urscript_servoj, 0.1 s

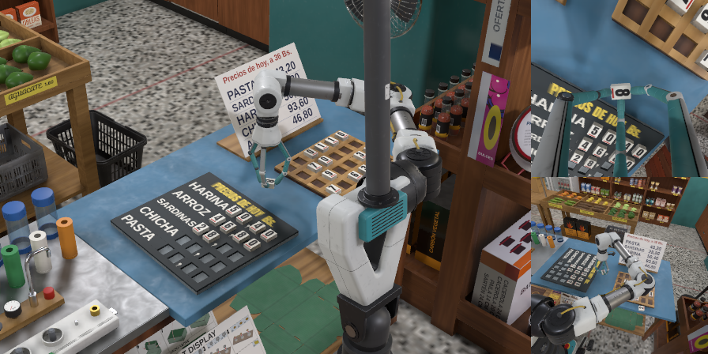R joints 92 46 -78 97 -93 99 48, 550 -167 59, 0 0 -100, -100 -4 0, 27, tips 0 -23 199, 25 15 199, -4 6 199. Torso joints 255. Base. Camera -830 1106 1383, 60 -56 -57, -67 -74 1
servoj([1.6027, 0.7959, -1.3612, 1.6885, -1.6259, 1.7225, 0.8434])
rq_move(216)
set_thumb([0.000, -0.023, 0.199])
set_index([0.025, 0.015, 0.199])
set_middle([-0.004, 0.006, 0.199])
set_torso([0.255])
set_base([0.000, 0.000, 0.0000])

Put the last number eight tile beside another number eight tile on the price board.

servoj([1.6084, 0.6696, -1.3778, 1.7645, -1.6157, 1.7227, 0.7496])
rq_move(237)
set_thumb([0.000, -0.009, 0.195])
set_index([0.013, 0.003, 0.195])
set_middle([0.001, 0.000, 0.197])
set_base([0.000, 0.000, -0.0001])
